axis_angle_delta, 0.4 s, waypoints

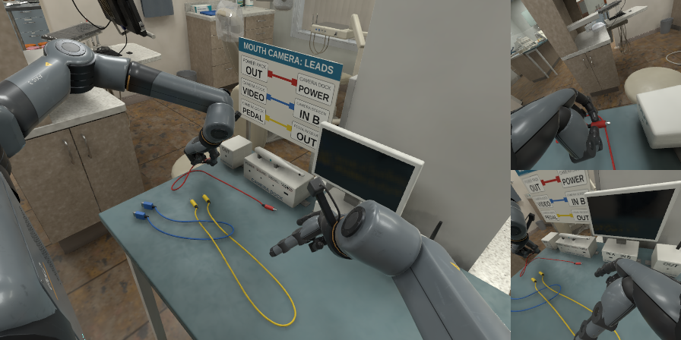R 483 -104 150, -33 60 -73, 94 18 -28, 71, tips 17 -13 122, 29 105 124, 6 44 75, -13 40 67. L 578 329 52, 23 3 -97, 39 -92 6, 0, tips 17 -36 106, 25 -57 108, 6 -45 64, -14 -43 56. Base. Camera 160 -329 586, 56 58 -59, 74 -67 3

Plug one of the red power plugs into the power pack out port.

right position: 0.0 0.0 0.0; gripper: 7.1; thumb: 0.0 0.0 0.0; index: 0.0 0.0 0.0; middle: 0.0 -0.1 0.0; ring: 0.0 0.0 0.0
left position: 0.1 0.6 -2.0; rotation: 0.51 0.18 0.84 1.0; thumb: 0.2 -1.2 -0.6; index: -0.1 1.2 -0.8; middle: 0.0 0.0 0.1; ring: 0.0 0.0 0.0
base: 0.0 0.0 0.0
